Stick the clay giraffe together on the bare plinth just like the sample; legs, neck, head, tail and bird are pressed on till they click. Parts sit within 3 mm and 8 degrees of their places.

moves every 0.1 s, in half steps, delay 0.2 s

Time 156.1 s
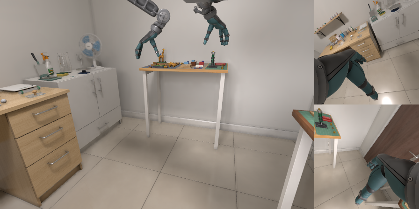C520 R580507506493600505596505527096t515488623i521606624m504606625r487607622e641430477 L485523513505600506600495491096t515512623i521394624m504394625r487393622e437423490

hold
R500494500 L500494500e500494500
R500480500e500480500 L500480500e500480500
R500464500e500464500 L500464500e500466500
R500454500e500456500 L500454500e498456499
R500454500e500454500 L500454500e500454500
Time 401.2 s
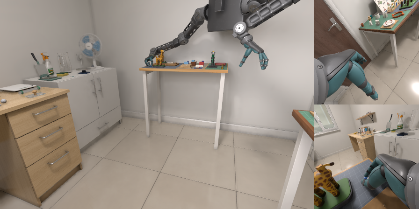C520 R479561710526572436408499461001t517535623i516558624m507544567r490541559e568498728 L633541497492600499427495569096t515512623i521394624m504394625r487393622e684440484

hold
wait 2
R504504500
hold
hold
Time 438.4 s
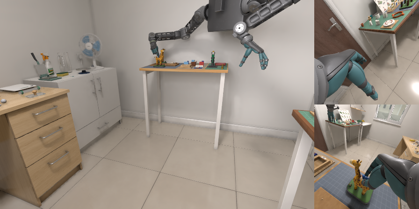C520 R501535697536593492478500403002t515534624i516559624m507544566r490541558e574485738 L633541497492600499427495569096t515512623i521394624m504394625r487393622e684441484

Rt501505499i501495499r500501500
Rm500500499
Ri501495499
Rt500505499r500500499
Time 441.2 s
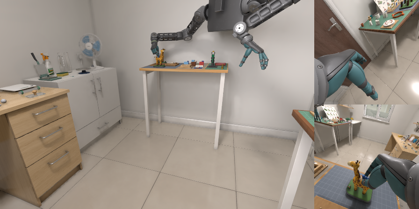C520 R501535697534593486461500408002t515535624i516558625m507544565r490542557e580488739 L633541497492600499427495569096t515512623i521394624m504394625r487393622e684441484

hold
hold
hold
hold
hold
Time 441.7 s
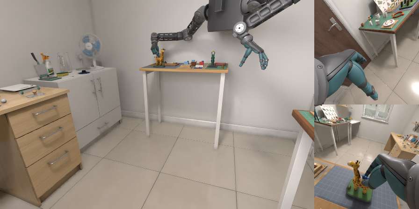C520 R501536697534593485459500409002t515535624i516558625m507544565r490542557e580488739 L633541497492600499427495569096t515512623i521394624m504394625r487393622e684441484

Rt500503499i500497499
Rt500499500i500499500
Rt500498500i500502500
Rt500497500i500504500
hold
Rt500498500m500500501r500499501
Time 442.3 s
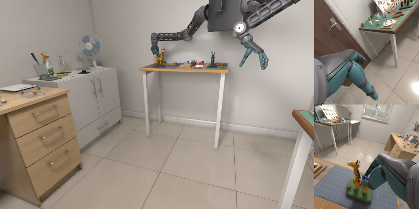C520 R501536697534593485460500409004t515533624i516560625m507544565r490542557e580488739 L633541497492600499427495569096t515512623i521394624m504394625r487393622e684441484

Rt500498500i499502500m500501503r500499505
Rt500498501i499502501m500500504r500499505
Rm500500504r500499506
Rt500499500i500501500m499500504r500499504
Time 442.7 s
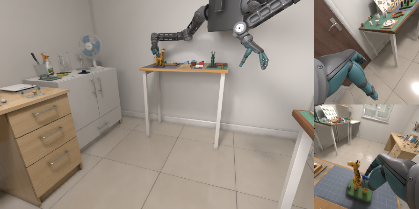C520 R501536697533593485459500409009t515530624i515563625m507545567r490541560e580488739 L633541497492600499427495569096t515512623i521394624m504394625r487393622e684441484

R500490500499498502500t500499500
R502472501500496504500m500500502
R501468503500488509500m500500502r500500501
R501480507497480514500m500500502
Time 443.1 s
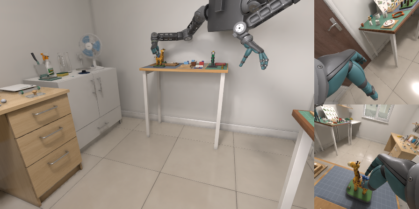C520 R501534697533593485460499408011t515529624i515565625m506544571r490540565e580488739 L633541497492600499427495569096t515512623i521394624m504394625r487393622e684441484

R500488509495474520500
R502494508497472521500m500500502
R502496508497470521500
R501498510494470522500m500499501e500498500
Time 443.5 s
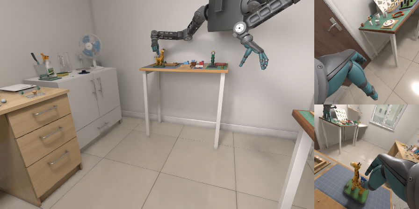C520 R501530699523596488476493403012t515528624i515565625m506544573r490540566e581488739 L633541497492600499427495569096t515512623i521394624m504394625r487393622e684441484

R501500510494472522500
R503504511497472521500
R501506510498474520500
R501504507498480515500
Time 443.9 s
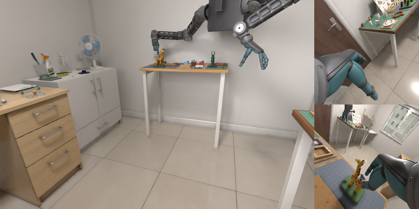C520 R501530701510599488499488401011t515528624i515565625m506543574r490540566e581489738 L633541497492600499427495569096t515512623i521394624m504394625r487393622e684440484

R500502504497488510500
R501502503500494504500
hold
R500500500500498500500
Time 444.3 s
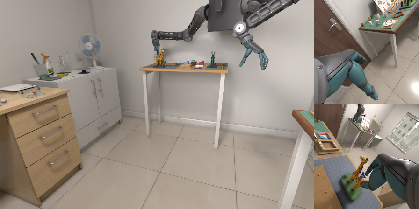C520 R501531702501599486513486402011t515528624i515565625m506543574r490540566e581490738 L633541497492600499427495569096t515512623i521394624m504394625r487393622e684440484

hold
hold
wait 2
R498504499
R498508499
